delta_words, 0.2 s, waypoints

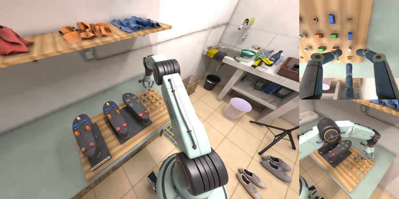R -8 619 698, -1 100 -1, -13 1 99, 42, tips 0 -29 146, 25 15 147, -26 15 146. Base. Camera 714, 0 75 67, 100 0 0

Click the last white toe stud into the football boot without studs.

R right 4 down 32 away 6 tipaway 1 open 1t500500500i500500500m500500500 B500500500
